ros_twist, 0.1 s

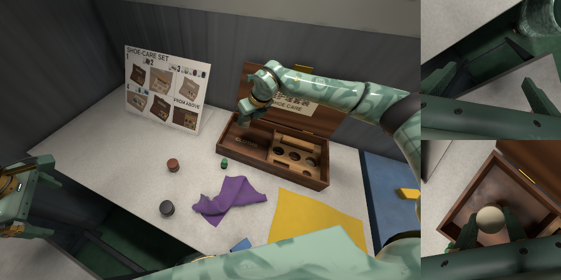R 541 -239 919, 25 7 -97, 26 -97 0, 41. L 328 345 950, 0 0 -100, -98 -19 0, 110. Base. Head -12 52. Camera 147 -16 1348, 60 -13 -79, -21 -98 0

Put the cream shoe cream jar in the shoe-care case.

right_twist: {linear: {x: -0.140, y: -0.176, z: -0.013}, angular: {x: 0.01, y: 0.02, z: 0.50}}
right_gripper: {position: 0.001}
left_twist: {linear: {x: 0.000, y: 0.000, z: 0.000}, angular: {x: 0.00, y: 0.00, z: 0.00}}
left_gripper: {position: 0.110}
cmd_vel: {linear: {x: 0.000, y: 0.000}, angular: {z: 0.00}}
head: {pan: 0.00, tilt: 0.00}
